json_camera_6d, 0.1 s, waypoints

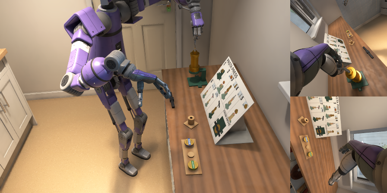R 35 14 1030, 31 95 -9, 93 -28 23, 96, tips 15 -12 123, 21 106 124, 4 106 125, -13 107 122. L 303 -362 1532, 9 78 61, -16 -60 79, 17, tips 15 -30 124, 24 -62 125, 6 -62 125, -10 -43 56. Base. Camera 1014, -9 -79 -61
{"right": {"position": [0.035, 0.014, 1.030], "rotation": [-0.189, 0.152, 0.970, 0.932, -0.285, 0.226], "gripper": 0.096, "thumb": [0.015, -0.012, 0.123], "index": [0.021, 0.106, 0.124], "middle": [0.004, 0.106, 0.125], "ring": [-0.013, 0.107, 0.122]}, "left": {"position": [0.303, -0.362, 1.532], "rotation": [-0.983, 0.169, -0.066, -0.156, -0.598, 0.786], "gripper": 0.017, "thumb": [0.015, -0.030, 0.124], "index": [0.024, -0.062, 0.125], "middle": [0.006, -0.062, 0.125], "ring": [-0.010, -0.043, 0.056]}, "base": [0.000, 0.000, 0.000]}

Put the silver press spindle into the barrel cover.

{"right": {"position": [0.035, 0.014, 1.030], "rotation": [-0.191, 0.160, 0.969, 0.931, -0.284, 0.230], "gripper": 0.096, "thumb": [0.015, -0.012, 0.123], "index": [0.021, 0.106, 0.124], "middle": [0.004, 0.106, 0.125], "ring": [-0.013, 0.107, 0.122]}, "left": {"position": [0.303, -0.360, 1.532], "rotation": [-0.774, -0.324, 0.544, 0.626, -0.522, 0.579], "gripper": 0.003, "thumb": [0.017, -0.057, 0.114], "index": [0.022, -0.048, 0.120], "middle": [0.005, -0.048, 0.118], "ring": [-0.010, -0.043, 0.056]}, "base": [0.000, 0.000, 0.000]}
